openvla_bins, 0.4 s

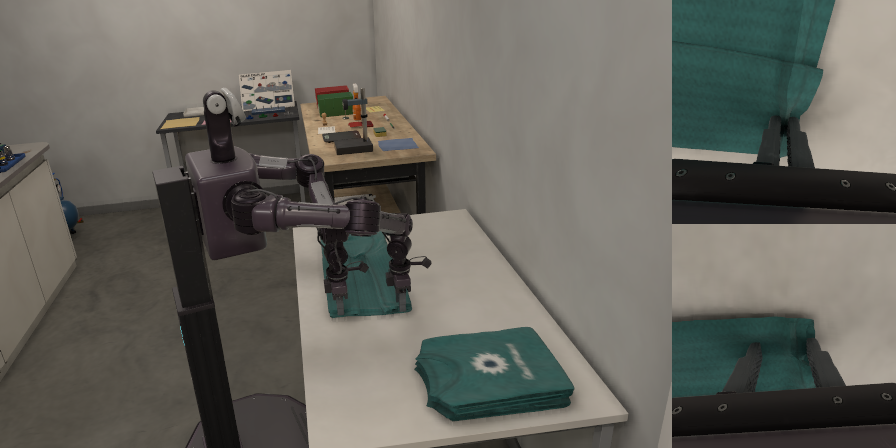R 213 260 1881, 7 91 41, 10 40 -91, 47. L 15 280 1869, 8 91 42, 10 41 -91, 7. Base. Camera 1048, -7 -91 -41

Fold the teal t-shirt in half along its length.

128 131 129 129 128 128 99 128 128 128 128 128 128 13 128 128 128
